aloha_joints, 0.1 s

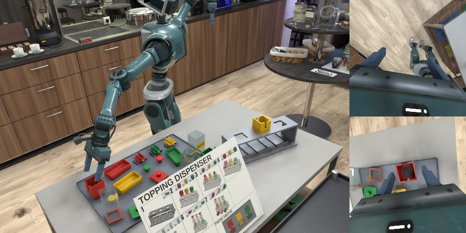R joints 110 117 -108 37 -116 65 52, -82 -884 115, -26 -36 -89, -82 58 1, 71. L joints 157 64 -116 116 -50 110 -128, 300 291 430, 0 0 -100, 0 -100 0, 110. Torso joints 493. Base. Camera 425 -1632 831, -19 84 -50, 98 18 -6
[2.738, 1.123, -2.028, 2.017, -0.870, 1.919, -2.234, 1.00, 1.912, 2.044, -1.886, 0.639, -2.027, 1.143, 0.916, 0.64, 0.493, 0.000, 0.000, 0.000]

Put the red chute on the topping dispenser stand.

[2.738, 1.122, -2.028, 2.017, -0.870, 1.919, -2.234, 1.00, 1.923, 2.037, -1.899, 0.626, -2.024, 1.136, 0.910, 0.64, 0.493, 0.000, 0.000, 0.000]
